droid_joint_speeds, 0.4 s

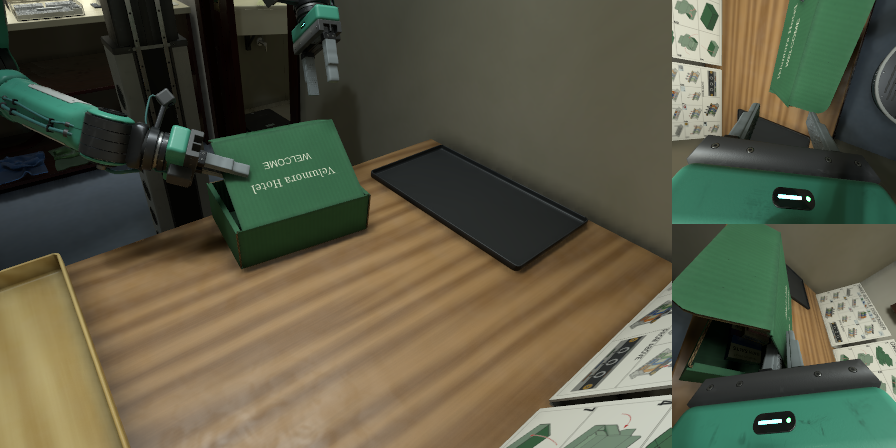R joints -6 14 -20 101 71 -45 -126, 479 -29 898, 42 84 -35, 61 2 79, 8. L joints -10 26 -22 137 11 -80 -58, 420 177 999, 57 -20 -80, -81 0 -58, 70. Torso joints 821. Base. Camera 1086 -278 1279, -64 48 -61, 58 81 4

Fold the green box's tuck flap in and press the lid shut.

[-0.01, 0.00, 0.00, 0.00, 0.02, 0.01, -0.02, 1.00, 0.22, -0.60, -0.78, -0.26, -1.06, -0.42, 0.13, 0.37, 0.000, 0.000, 0.000, 0.000]
